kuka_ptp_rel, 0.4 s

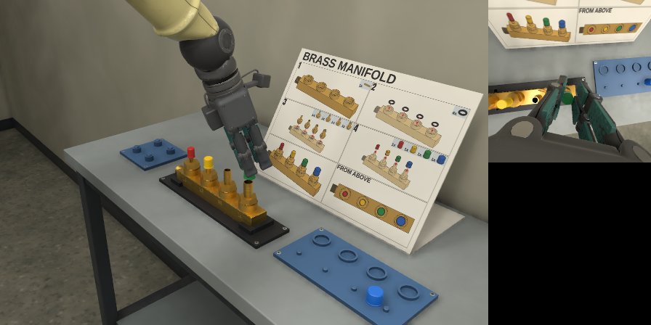R joints 165 16 -9 117 -35 -28 37, 680 -418 138, 31 -14 -94, -40 -92 0, 20. Torso joints 527. Camera 126 -1006 537, 60 66 -45, 74 -67 0

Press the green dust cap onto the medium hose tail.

PTP_REL {A1 -0.36, A2 -3.31, A3 3.69, A4 1.56, A5 1.32, A6 1.12, A7 0.77}
GRIP(10.7)
